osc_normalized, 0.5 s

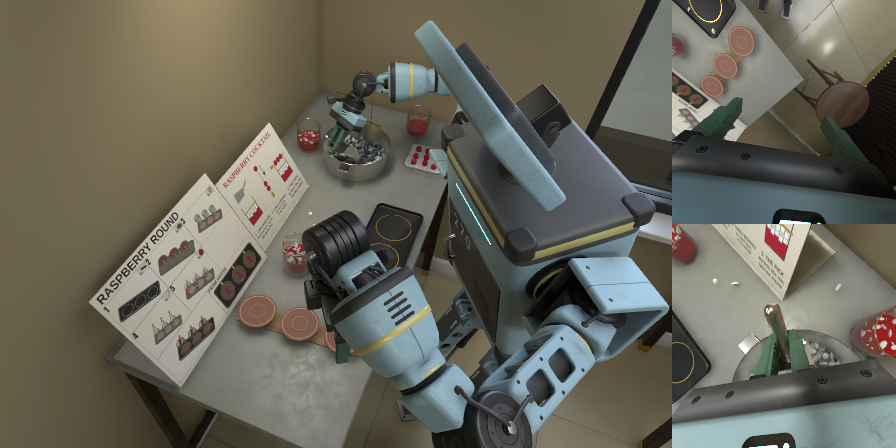R 261 -610 980, 49 24 -84, 42 -91 -1, 15. L 440 180 1248, 0 0 -100, 1 100 0, 110. Base. Camera 542 608 1970, -16 -66 -74, -98 22 1

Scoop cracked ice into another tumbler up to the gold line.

[-0.072, -0.036, -0.100, -0.055, 0.124, 0.001, 1.00, 0.000, 0.000, 0.000, 0.000, 0.000, 0.000, -1.00, 0.000, 0.000, 0.000]
